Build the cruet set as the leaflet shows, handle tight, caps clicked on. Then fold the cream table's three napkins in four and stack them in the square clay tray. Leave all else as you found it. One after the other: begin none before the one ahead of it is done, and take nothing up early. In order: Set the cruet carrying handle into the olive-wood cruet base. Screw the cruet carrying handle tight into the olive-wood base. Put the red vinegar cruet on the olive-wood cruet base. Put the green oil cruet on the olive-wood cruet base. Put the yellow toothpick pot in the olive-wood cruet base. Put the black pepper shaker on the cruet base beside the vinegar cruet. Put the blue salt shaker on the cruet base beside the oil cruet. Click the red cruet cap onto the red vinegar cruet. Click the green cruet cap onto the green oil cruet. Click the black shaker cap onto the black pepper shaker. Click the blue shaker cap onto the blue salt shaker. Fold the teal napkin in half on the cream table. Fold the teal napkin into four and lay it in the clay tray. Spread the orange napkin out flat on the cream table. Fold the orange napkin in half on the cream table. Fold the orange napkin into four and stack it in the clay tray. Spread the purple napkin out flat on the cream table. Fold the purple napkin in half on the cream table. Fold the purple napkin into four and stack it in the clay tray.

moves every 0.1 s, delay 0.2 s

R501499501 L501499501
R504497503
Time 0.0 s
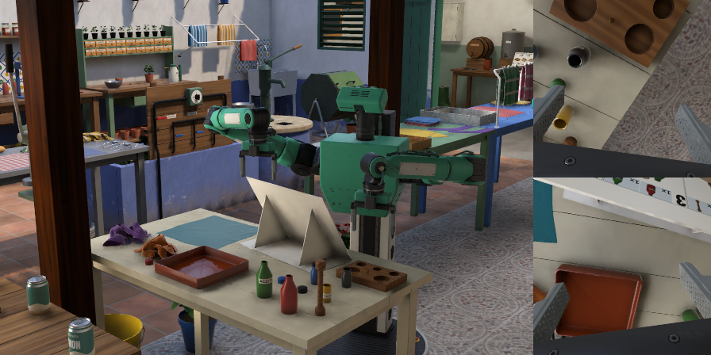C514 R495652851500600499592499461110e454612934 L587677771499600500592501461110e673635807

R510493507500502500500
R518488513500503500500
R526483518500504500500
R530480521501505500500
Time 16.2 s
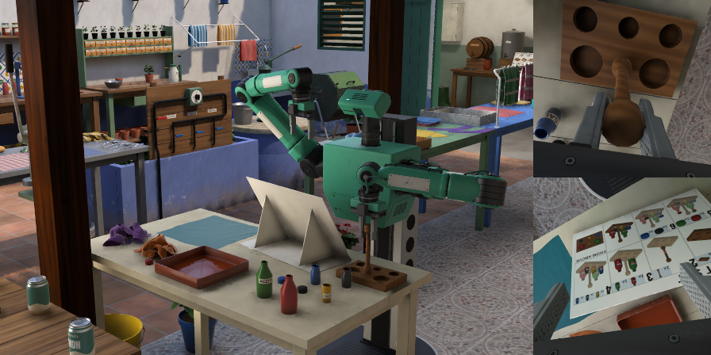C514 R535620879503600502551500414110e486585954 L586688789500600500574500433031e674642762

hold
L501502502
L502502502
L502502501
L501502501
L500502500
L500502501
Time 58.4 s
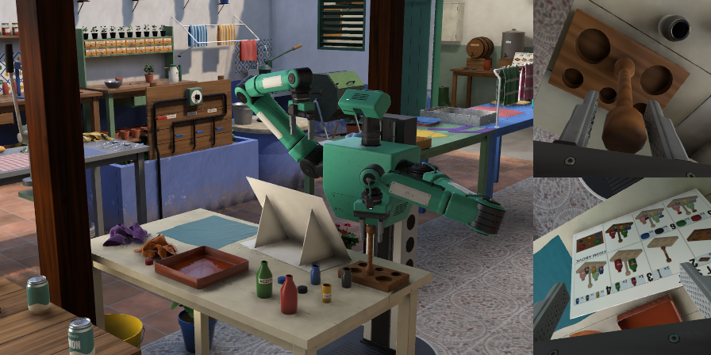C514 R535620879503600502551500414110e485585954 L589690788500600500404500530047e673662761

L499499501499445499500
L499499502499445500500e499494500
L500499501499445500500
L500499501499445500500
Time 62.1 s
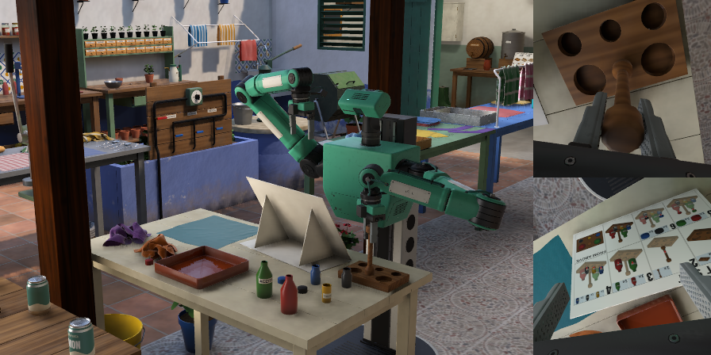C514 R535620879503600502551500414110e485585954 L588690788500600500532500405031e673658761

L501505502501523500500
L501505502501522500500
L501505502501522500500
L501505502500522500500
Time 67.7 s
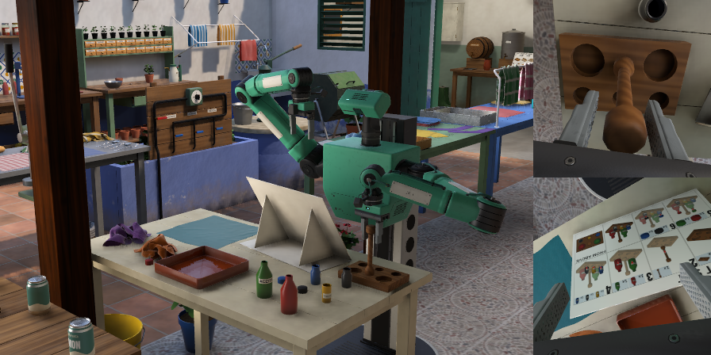C514 R535619878503600502551500414110e485585954 L589691788500600501426500567047e674661761

L499499502499448500500
L499500501499448500500
L499500501499448499500
L499499501499447499500e498495499
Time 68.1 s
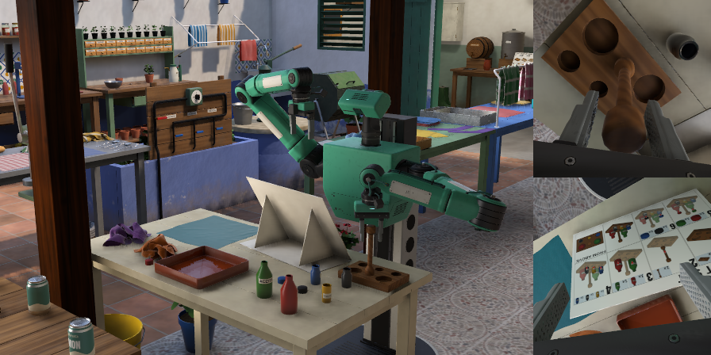C514 R535619879503600502551500414110e485585954 L589691789500600500400500498047e674659761

L499499501499447500500
L500499501499448500500
L500500501499448500500
L500499500499447500500e500496500
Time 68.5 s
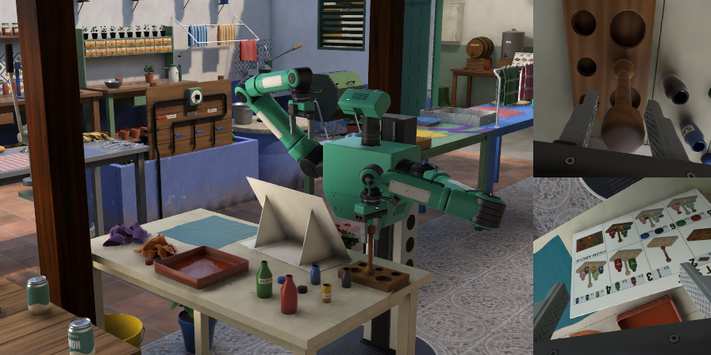C514 R535619879503600502551500414110e485585954 L588691789500600500429500429047e674657761

L500499500500447500500
L500499500500448500500
L500500500499448499500
L500499500499448499500e500496500
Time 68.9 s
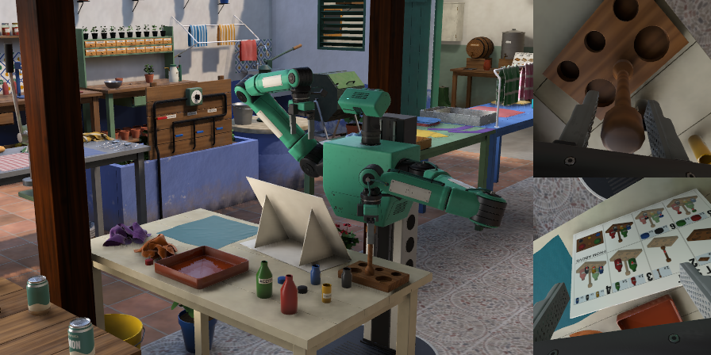C514 R535619879503600502551500414110e485584954 L588691788500600500488500401047e674656761

L500499500499447500500
L501499500499447500500
L501499500499447500500
L501499500499448500500e501494501
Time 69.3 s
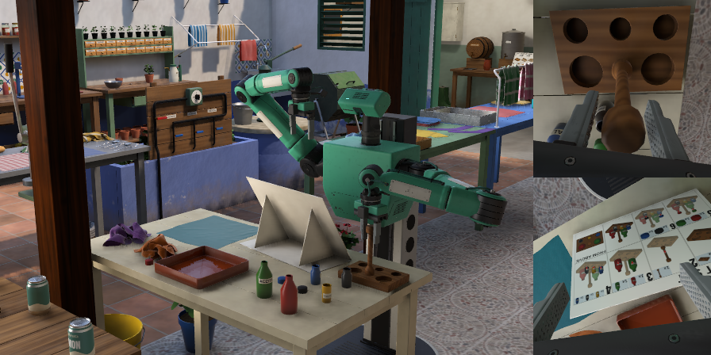C514 R535620879503600502551500414110e485584954 L588691788500600500567500426047e674655761

L501499500500448500500
L501499501500448500500
L501499501499449500500
L501499501499460499500
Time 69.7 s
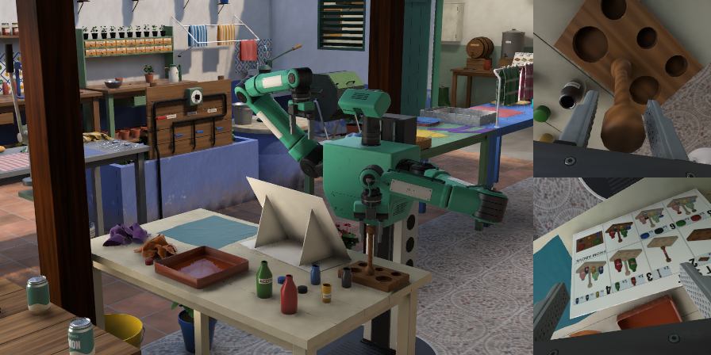C514 R535620878503600502551500414110e485585954 L588691788501600500598500482047e675653761

L501499501500473500500
L501499501500483500500
L501499501500489500500
hold
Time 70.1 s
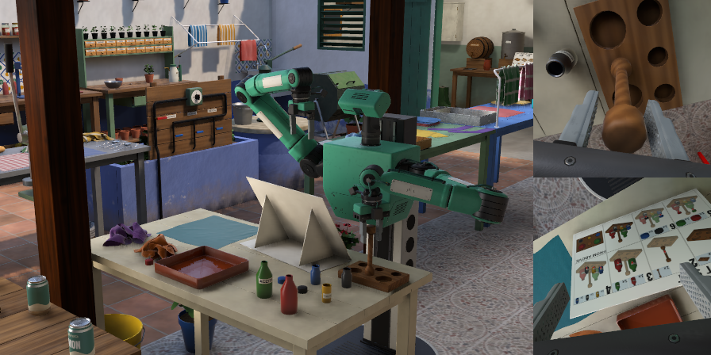C514 R535620878503600502551500414110e485585954 L588691788500600501591499542047e675653761

hold
hold
L500499501499500500460
L500499501499500500460
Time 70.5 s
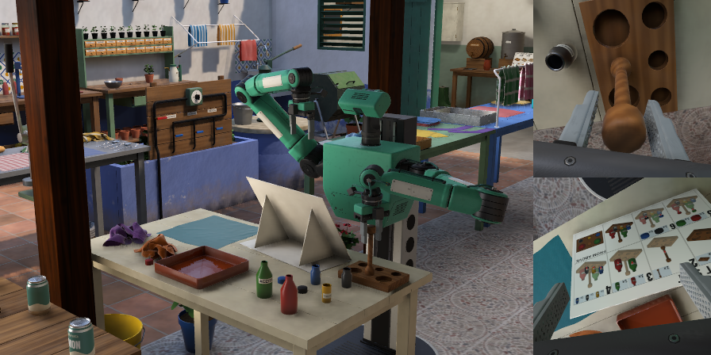C514 R535620879503600502551500414110e485585954 L588691788501600501588499548047e676653761

L500499501500500500466
hold
hold
hold
L500501501
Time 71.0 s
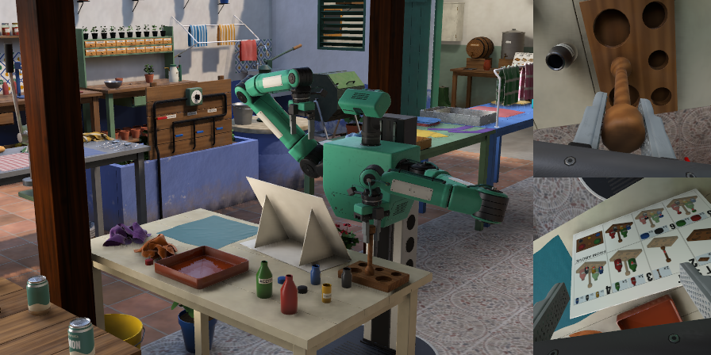C514 R535619879503600502551500414110e485585954 L588691787501600500588499548031e676653761

L500503501
L500505501500502500500
L500506501500505500500
L500506501500511500500
L500505501500517500500
L500505501500520500500
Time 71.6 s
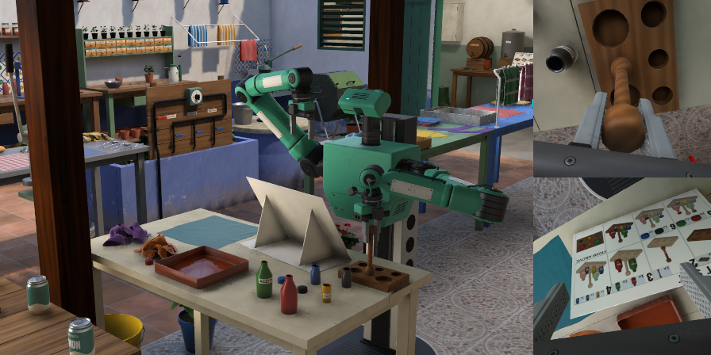C514 R536620879503600502551500414110e485585954 L588691787500600500590500544031e676653761

L500505502501522500500
L500505502501522500500
L500505502500522500500
L500505502500522499500
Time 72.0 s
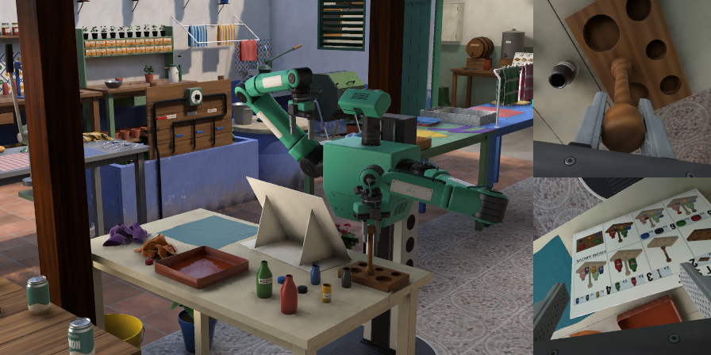C514 R535620879503600502551500414110e485585954 L588691787500600501599500517031e675654761

L500505502500523499500
L500505502500522500500
L500505502501522500500
L500505502501522500500
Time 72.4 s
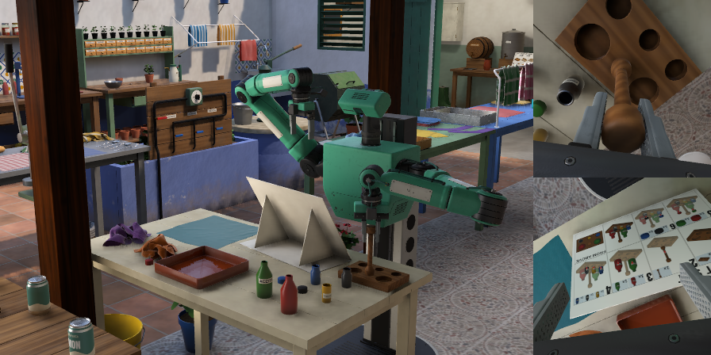C514 R535620879503600502551500414110e485585954 L588691787500600500599500485031e675655761

L501505502500522500500
L501505502500522500500
L501505502500523500500
L501505502500523500500
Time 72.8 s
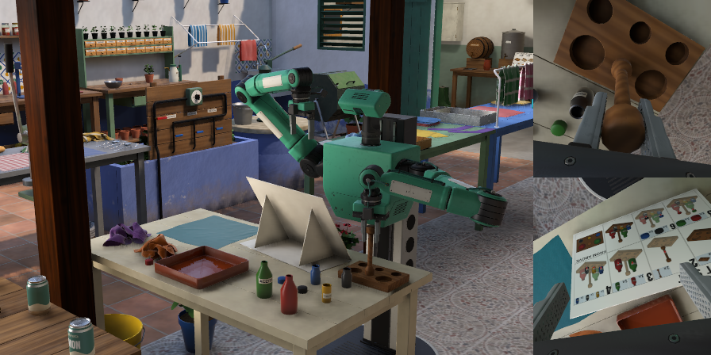C514 R535620879503600502551500414110e485585954 L588691788500600500590500456031e675656761

L501505502501522500500
L501505502501522500500
L501505502500522500500
L501505502500522500500
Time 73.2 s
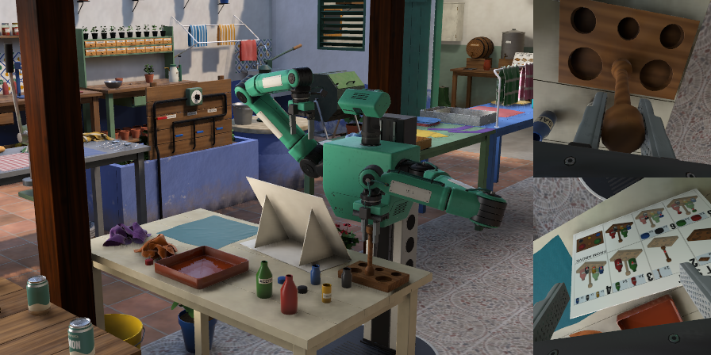C514 R535620879503600502551500414110e485585954 L588691788500600500572500430031e674657761

L501506502501522500500
L501505502501523500500
L501505502500523500500
L501505502500522500500
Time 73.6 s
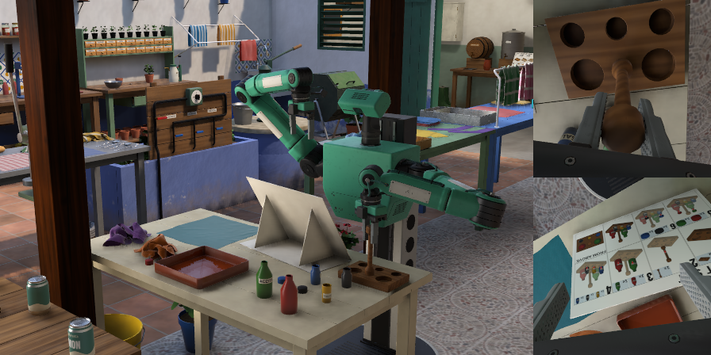C514 R535619879503600502551500414110e485585954 L588691788500600500547500412031e674657761

L502506502501522500500
L502505502501522499500
L502505502500522499500
L502505502500522500500
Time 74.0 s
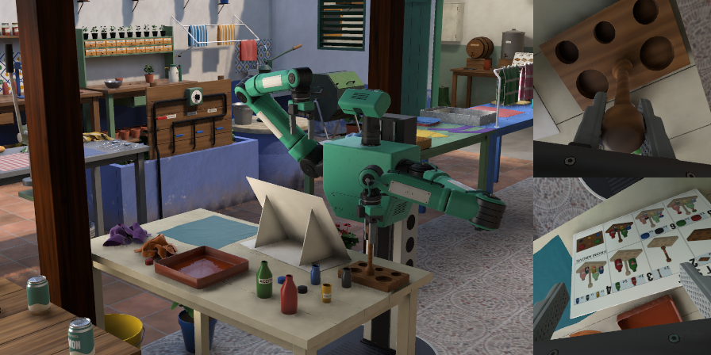C514 R535620879503600502551500414110e485585954 L587691788500600500517500401031e674658761

L502506502501522500500
L502505502501523500500
L502505502501523500500
L502506502501522500500
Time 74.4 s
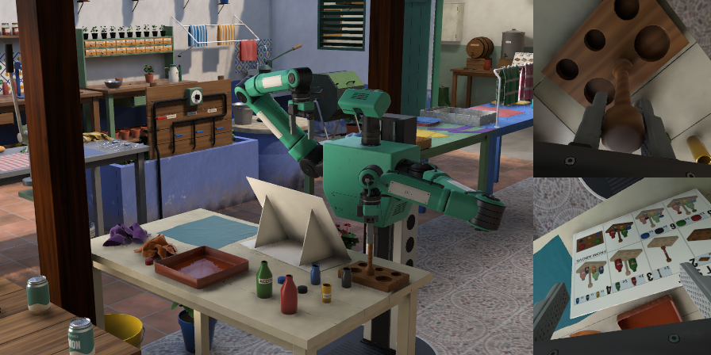C514 R535620879503600502551500414110e485585954 L587691788500600500486500401031e673659761

L502505502501522500500
L502505502501522499500
L502506502501522499500
L502505501501522500500
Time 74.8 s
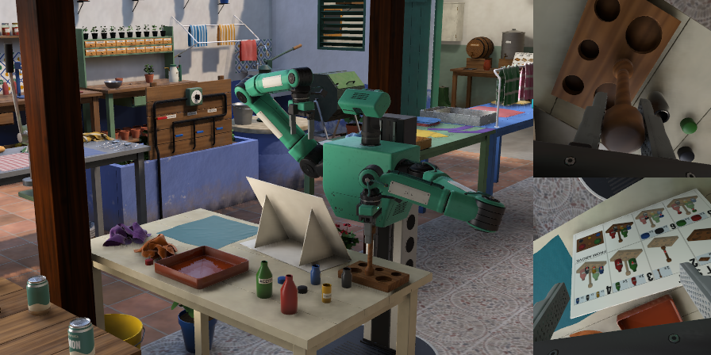C514 R535620879503600502551500414110e485585954 L588691788500600500456500410031e673660761

L502505501501523500500
L503506501500523500500
L503505501500523500500
L502505501501520499500
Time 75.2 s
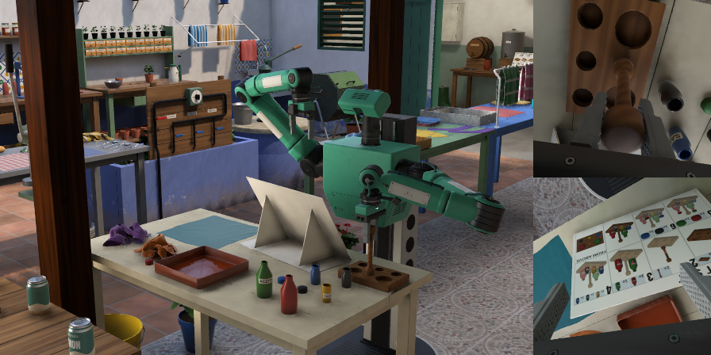C514 R535620879503600502551500414110e485585954 L588691789500600500431500428031e673661761

L502505501501514499500
L502505501501510500500
L502505501500509500500
L502505501500509499500
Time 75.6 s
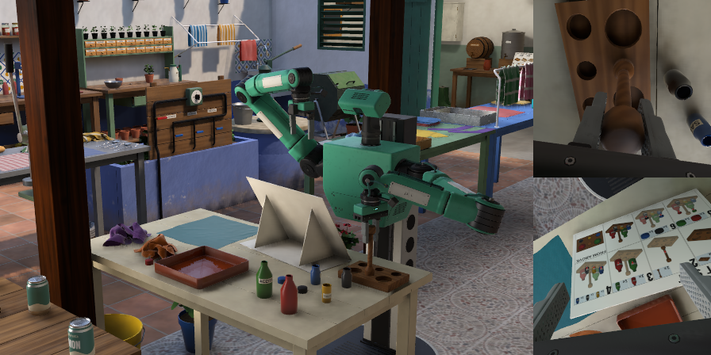C514 R535620879503600502551500414110e485585954 L588691789500600500417500445031e673661761

L502505501500508499500
L502505502501508499500
L502505502501508500500
L502505501501508500500
